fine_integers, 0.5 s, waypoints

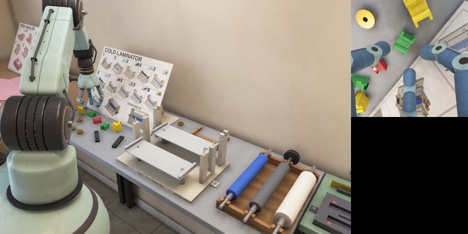R 404 451 58, 0 0 -100, 100 5 0, 38, tips 0 -35 146, 20 11 147, -19 11 147. Base. Camera -254 -571 644, 67 55 -49, 63 -77 0
40367,45065,5808,-21590,-22812,-2,3811,0,-3539,14644,2039,1141,14669,-1939,1124,14689,0,0,0

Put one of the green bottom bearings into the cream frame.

40442,45122,4711,-21596,-22806,0,3577,0,-3573,14641,1832,999,14649,-1820,1044,14681,-4,-4,0
